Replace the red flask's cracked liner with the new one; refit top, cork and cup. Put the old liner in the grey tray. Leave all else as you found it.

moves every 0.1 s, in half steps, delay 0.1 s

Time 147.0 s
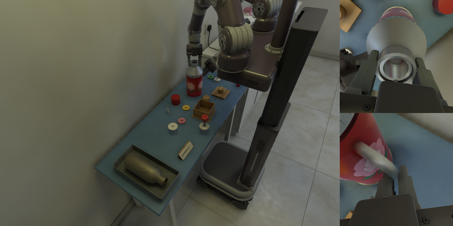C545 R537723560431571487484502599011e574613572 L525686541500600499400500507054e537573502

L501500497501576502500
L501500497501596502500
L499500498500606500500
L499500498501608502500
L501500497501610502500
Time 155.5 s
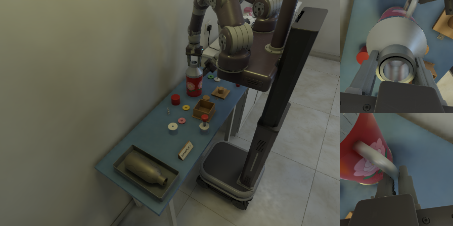C545 R537723560431571487484502599011e575613572 L524687541500600499590500457053e536573504

L503500496500528500500
hold
L506500493499508498500
L506500493499508498500
hold
L504500494499508498519
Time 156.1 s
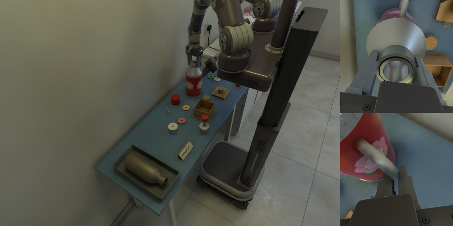C545 R538723559431571488484501599011e575613572 L524687542499600501579501439053e536572504

hold
hold
hold
hold
L503488496
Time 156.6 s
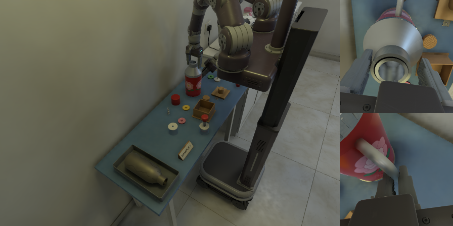C545 R537723560431572487483502599011e574613572 L524687541500600500577500436072e536573504

L503474496
L501460497
L502452495
L510456478500496500500
L523468459500488500500
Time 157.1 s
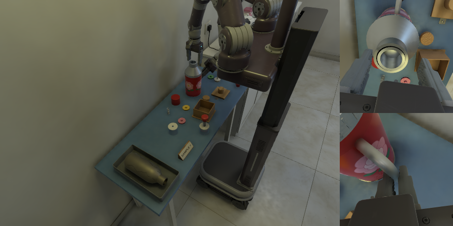C545 R537723560431572487484502599011e574613572 L525678541500600501577500437072e537566501

L539486437500472500500
L553502424499456498500
L555530428499446498500
L550558441499442498500
L537582456499438498500
